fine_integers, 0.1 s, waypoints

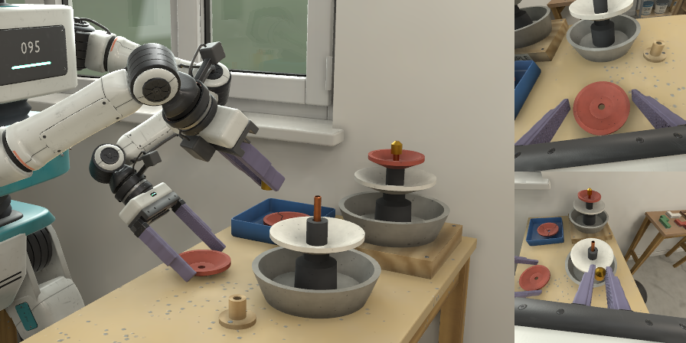R 652 -71 1022, 30 69 -66, 91 -40 -1, 21. L 454 80 804, 76 7 -65, 9 -100 0, 128. Base. Camera 1065 -995 1300, -41 88 -26, 91 42 0
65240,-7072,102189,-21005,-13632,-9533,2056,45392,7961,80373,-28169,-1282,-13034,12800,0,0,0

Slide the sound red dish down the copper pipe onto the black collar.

65231,-7083,102206,-21005,-13702,-9674,0,45401,7958,80087,-28134,-1284,-12943,12800,-26,1,1
